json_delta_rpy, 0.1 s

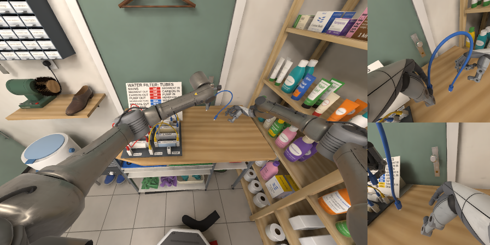R 789 -253 979, -10 69 -72, 98 18 3, 19, tips 16 26 122, 17 76 124, 7 47 80, -10 43 71. L 766 -107 1080, -9 -23 -97, -99 8 7, 1, tips 18 -39 122, 19 -63 123, 7 -49 68, -11 -47 60. Base. Head 3 43. Camera 141 3 1534, 72 5 -69, 6 -100 0

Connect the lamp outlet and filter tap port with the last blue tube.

{"right": {"position": {"x": 0.4, "y": 3.4, "z": 1.1}, "rotation": {"roll": 0.1, "pitch": -1.0, "yaw": 2.0}}, "left": {"grip": 0.00}}
